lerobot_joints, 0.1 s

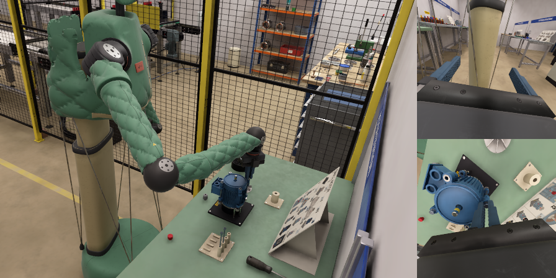R joints 52 43 -69 105 -117 90 117, 714 -185 189, -1 1 -100, 87 50 0, 9. L joints -53 50 -14 98 122 -89 29, -27 354 -4, -38 -92 4, -92 37 -11, 110. Torso joints 911. Base. Camera 656 -1449 1036, -10 88 -47, 99 15 7
{"right_j1.pos": 52.1, "right_j2.pos": 43.3, "right_j3.pos": -69.2, "right_j4.pos": 104.9, "right_j5.pos": -116.9, "right_j6.pos": 89.6, "right_j7.pos": 116.6, "right_grip.pos": 8, "left_j1.pos": -52.7, "left_j2.pos": 49.9, "left_j3.pos": -14.0, "left_j4.pos": 98.5, "left_j5.pos": 121.9, "left_j6.pos": -88.6, "left_j7.pos": 28.9, "left_grip.pos": 100, "t1.pos": 911.0, "forward.pos": 0.0, "left.pos": 0.0, "turn_left.pos": 0.0}

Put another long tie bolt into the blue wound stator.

{"right_j1.pos": 50.3, "right_j2.pos": 42.6, "right_j3.pos": -66.8, "right_j4.pos": 104.9, "right_j5.pos": -118.6, "right_j6.pos": 91.2, "right_j7.pos": 134.1, "right_grip.pos": 0, "left_j1.pos": -52.6, "left_j2.pos": 49.9, "left_j3.pos": -14.0, "left_j4.pos": 98.5, "left_j5.pos": 121.9, "left_j6.pos": -88.6, "left_j7.pos": 28.9, "left_grip.pos": 100, "t1.pos": 911.0, "forward.pos": 0.0, "left.pos": 0.0, "turn_left.pos": 0.0}
